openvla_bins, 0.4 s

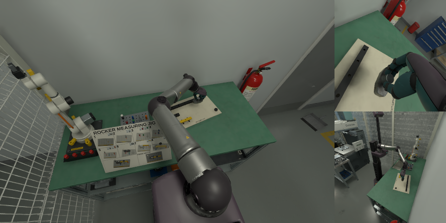R 234 -100 1064, 0 60 80, 95 -25 19, 15, tips 15 33 123, 24 63 124, 6 64 125, -10 43 56, -22 41 51. Base. Head -11 53. Camera 926, 0 -60 -80

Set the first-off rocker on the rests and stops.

96 126 109 127 94 81 0 128 128 130 128 127 128 128 126 128 128 128 128 128 128 128 128 128 128 128 128
